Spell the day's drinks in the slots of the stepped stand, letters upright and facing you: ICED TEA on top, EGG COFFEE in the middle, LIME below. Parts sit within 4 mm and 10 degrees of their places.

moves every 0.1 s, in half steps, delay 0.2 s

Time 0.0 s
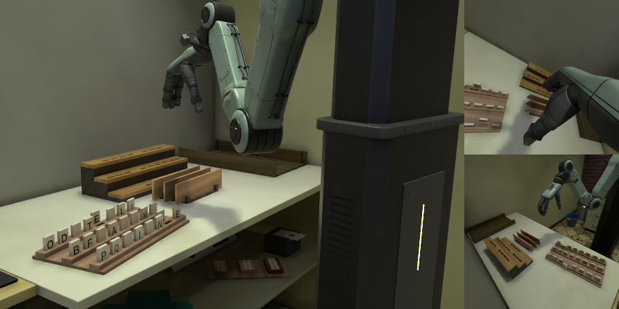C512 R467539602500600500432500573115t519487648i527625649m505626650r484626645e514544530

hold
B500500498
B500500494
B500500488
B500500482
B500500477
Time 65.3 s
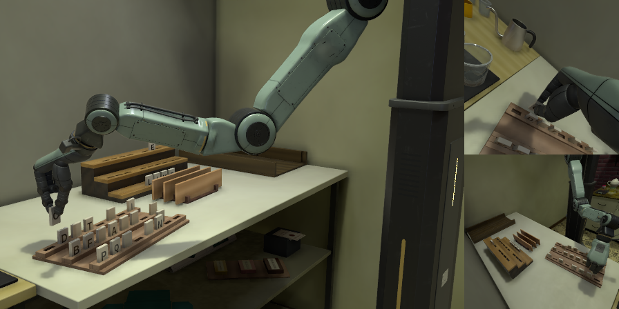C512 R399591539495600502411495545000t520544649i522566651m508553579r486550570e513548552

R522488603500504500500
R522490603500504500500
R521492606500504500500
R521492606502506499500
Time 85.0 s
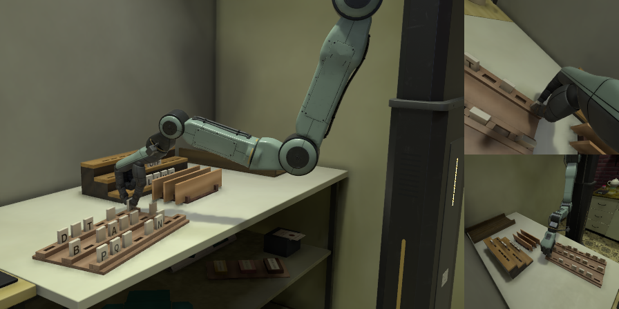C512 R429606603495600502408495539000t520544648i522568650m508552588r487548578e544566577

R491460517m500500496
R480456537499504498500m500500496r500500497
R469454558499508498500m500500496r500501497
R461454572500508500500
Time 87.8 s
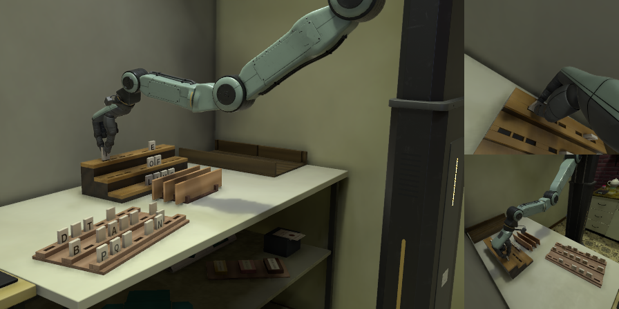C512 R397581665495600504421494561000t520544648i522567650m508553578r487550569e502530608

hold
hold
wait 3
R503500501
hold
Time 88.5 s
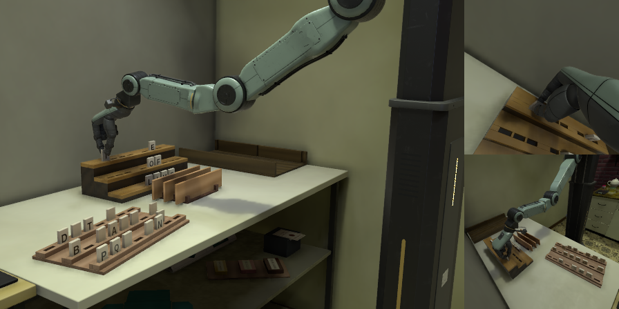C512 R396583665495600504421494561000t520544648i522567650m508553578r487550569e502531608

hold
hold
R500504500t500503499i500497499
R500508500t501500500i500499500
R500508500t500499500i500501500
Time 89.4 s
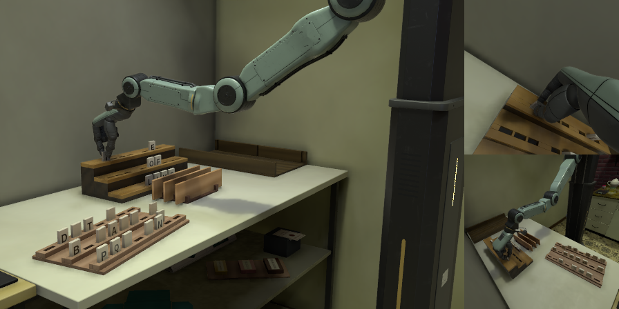C512 R397585665495600504421494561000t520543649i522568650m508553578r487550569e502531608

R499470498t500495500i499506500m500500502r500499505
R501466490m500497505r500499506
R503472477m500499508r500499507
R502482452500498500500r500499506
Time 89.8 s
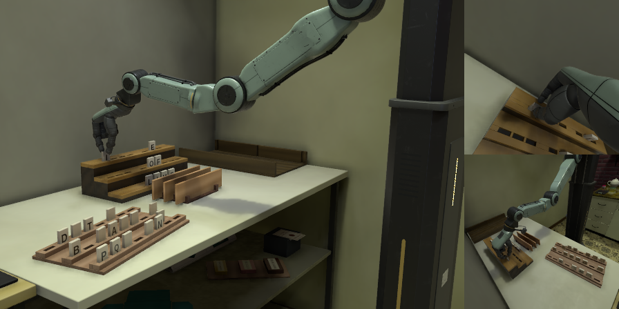C512 R397580665495600505421493561006t520538649i521574650m508553580r487550572e502531608

R501488427500496500500
R504498409499496498500m499500503
R506502401499496498500m499500503r500500501
R504508397499496498500m500501502
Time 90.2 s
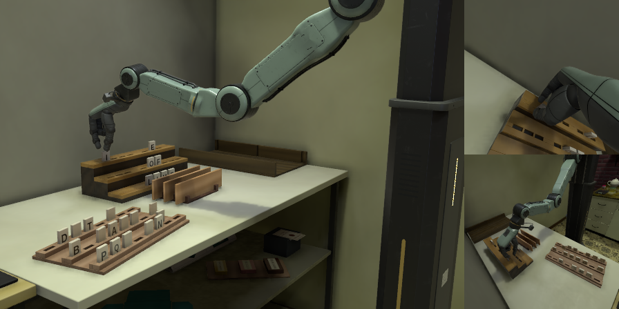C512 R397577653495600505420493559007t520538649i521575650m508552587r487549579e504536603

R504510397499496498500m500501501
R503512396499494498500
R504512397499494498500
R504514397498496501500
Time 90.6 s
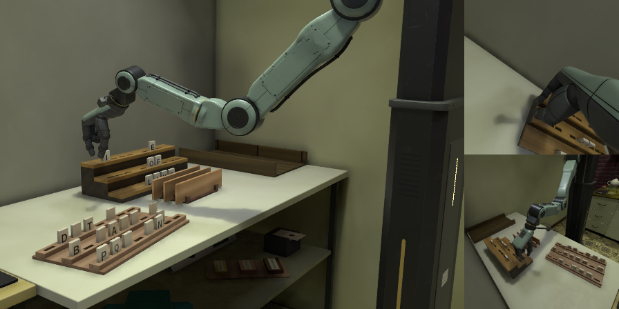C512 R399579627495600504417494556007t520537649i521575650m508552589r487549579e509545589

R505514399498496501500
R505516399499494498500
R505516399499494498500
R505520399499494498500
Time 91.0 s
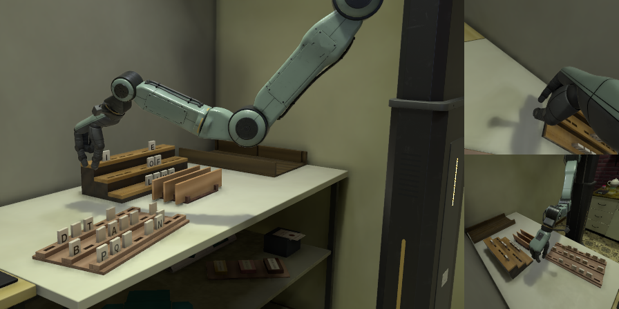C512 R399581607495600504416493554007t520537649i521575650m508552589r487549579e512549581

R503518398
R504518397497496499500
R505520399498494501500
R505522402500494500500
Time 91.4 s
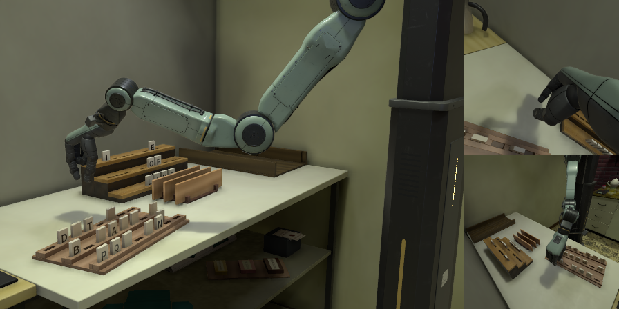C512 R401586581495600503414495550007t520537649i521575650m508552589r487549579e515552570

R504524400499494498500
R505526399
R505528402498496501500
R505530411498496501500
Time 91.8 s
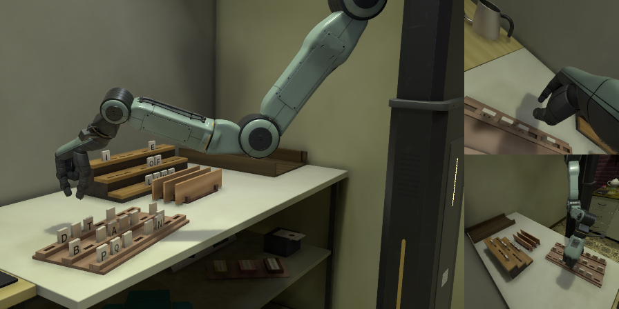C512 R402591562496600503412495547007t520537649i521575650m508552589r487549579e516552563

R504530425500496500500
R502528448
R502522471
R502514487
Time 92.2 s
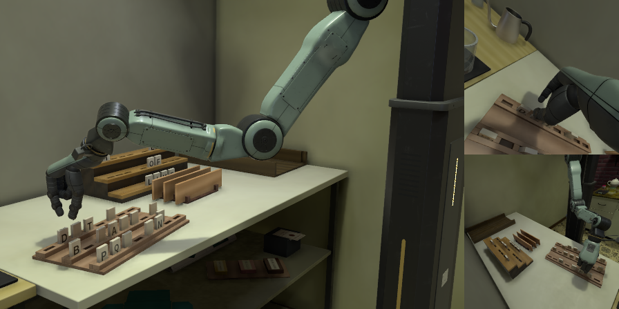C512 R402597544495600503411495545007t520537649i521575650m508552589r487549579e517552556

hold
hold
hold
R498510497499498498500
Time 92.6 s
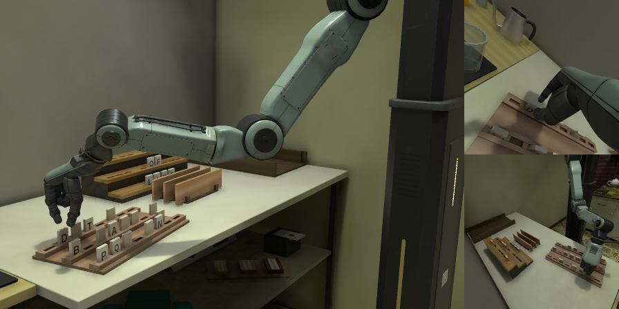C512 R403600541495600503411495544007t520537649i521575650m508552589r487549579e517552554

R496522493t500502500i501497500
R497526495t500505500i501494500
R498524497i501494500
R499516498t499505500i500494500
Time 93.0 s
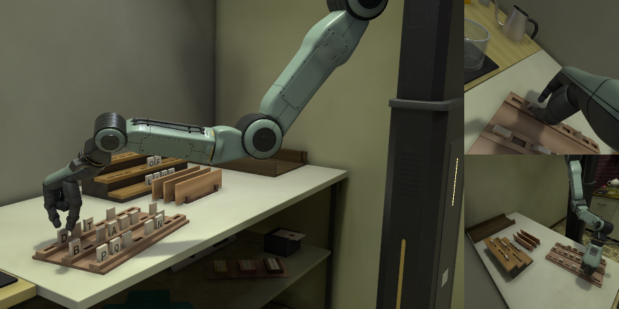C512 R402603540496600502410496544006t520538649i521574651m508552589r487549579e516551554

R499510498t500504500i501494500
R500506500t500504500i501494500
Rt500502499i500496498
Rt501505498i501493497m500500497r500500498
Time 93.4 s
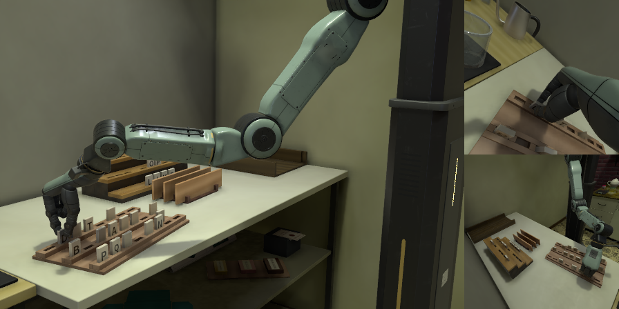C512 R402606540496600502410495544000t519543649i522567651m508552589r487549579e516551553

R500498500t501506498m500500496r500500496
R500486500t501508498i501493498
R500472500m500500496r500500496
R500458500m500500496r500500497
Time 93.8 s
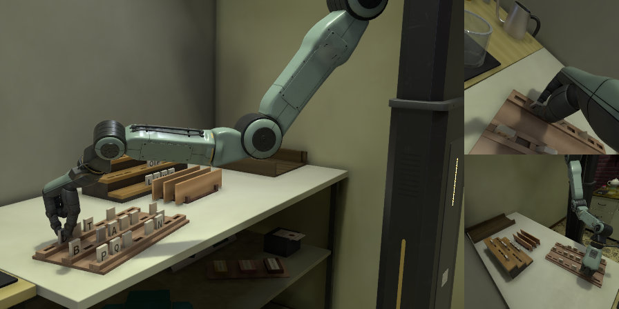C512 R402606540496600502410496544000t519543649i522566650m508553586r487549577e516551554

R501448502
R500450507m500500496r500501497
R500460519500500500500
R501466546
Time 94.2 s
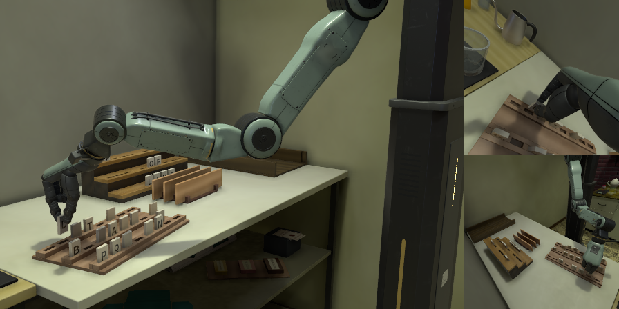C512 R402596540496600502410495544000t519544649i522566651m508553582r487549573e516551554

R505472571500502500500m500501498r500501498
R506476589500504500500
R508476600500504500500
R507478603500504500500
